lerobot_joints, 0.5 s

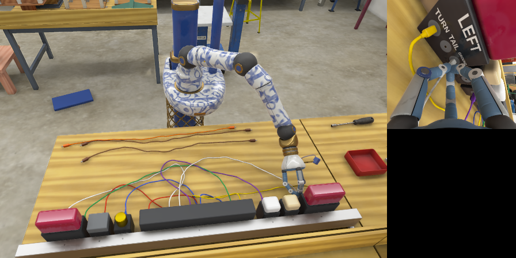R joints -38 66 0 69 78 -32 7, 727 360 59, 86 1 -51, 26 -87 42, 0, tips 0 -9 146, 3 3 145, -10 3 146. Torso joints 526. Base. Camera 1208 -140 962, -69 10 -72, 12 99 2
{"j1.pos": -38.4, "j2.pos": 66.0, "j3.pos": -0.2, "j4.pos": 69.0, "j5.pos": 77.5, "j6.pos": -32.1, "j7.pos": 7.1, "grip.pos": 0, "thumb_x.pos": 0.0, "thumb_y.pos": -8.7, "thumb_z.pos": 146.0, "index_x.pos": 2.7, "index_y.pos": 3.1, "index_z.pos": 144.6, "middle_x.pos": -9.8, "middle_y.pos": 2.7, "middle_z.pos": 145.9, "t1.pos": 526.3, "forward.pos": 0.0, "left.pos": 0.0, "turn_left.pos": 0.0}

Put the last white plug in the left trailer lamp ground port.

{"j1.pos": -38.4, "j2.pos": 66.2, "j3.pos": -0.4, "j4.pos": 68.5, "j5.pos": 77.5, "j6.pos": -32.7, "j7.pos": 7.2, "grip.pos": 0, "thumb_x.pos": 0.0, "thumb_y.pos": -8.4, "thumb_z.pos": 144.6, "index_x.pos": 4.7, "index_y.pos": 3.1, "index_z.pos": 143.6, "middle_x.pos": -6.4, "middle_y.pos": 3.8, "middle_z.pos": 144.0, "t1.pos": 526.3, "forward.pos": 0.1, "left.pos": 0.0, "turn_left.pos": 0.0}
